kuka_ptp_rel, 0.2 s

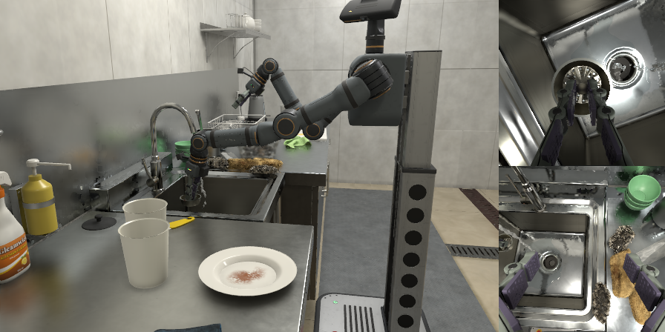R joints 35 0 115 2 -108 0, 608 -208 1120, 67 4 -75, 3 -100 -2, 106. L joints 55 -5 27 3 -67 -18, 710 139 819, 27 -11 -96, -36 -93 1, 15. Torso joints 728. Camera 187 1536 1320, 20 -95 -26, -98 -20 -1

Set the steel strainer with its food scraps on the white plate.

L: PTP_REL {A1 -0.47, A2 4.31, A3 4.10, A4 3.52, A5 -3.87, A6 -4.35}
L: GRIP(0.3)
